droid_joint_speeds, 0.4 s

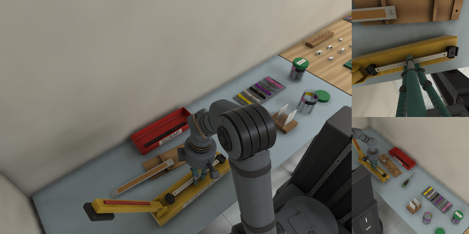R joints 15 89 21 122 -9 43 -59, 140 -336 75, 2 0 -100, -85 -52 -2, 23. Torso joints 704. Base. Camera 452 -4 924, -38 -54 -75, -80 60 -4

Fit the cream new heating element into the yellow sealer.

[0.00, 0.01, 0.02, 0.01, 0.01, -0.03, 0.00, 0.85, 0.000, 0.000, 0.000, 0.000]
